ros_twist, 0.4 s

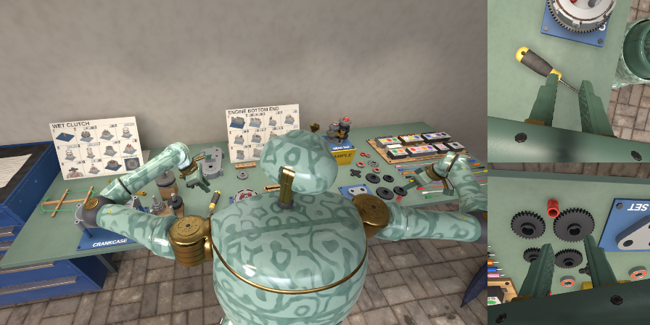R 314 -677 120, 33 11 -94, -30 95 0, 34. L 402 211 172, 1 -41 -91, -100 0 0, 25. Base. Camera -240 147 865, 74 -11 -67, -15 -99 -1

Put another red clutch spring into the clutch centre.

right_twist: {linear: {x: -0.004, y: -0.024, z: -0.063}, angular: {x: 0.00, y: 0.00, z: -0.07}}
right_gripper: {position: 0.034}
left_twist: {linear: {x: 0.000, y: -0.001, z: 0.000}, angular: {x: 0.00, y: 0.00, z: 0.00}}
left_gripper: {position: 0.025}
cmd_vel: {linear: {x: 0.000, y: 0.000}, angular: {z: 0.000}}
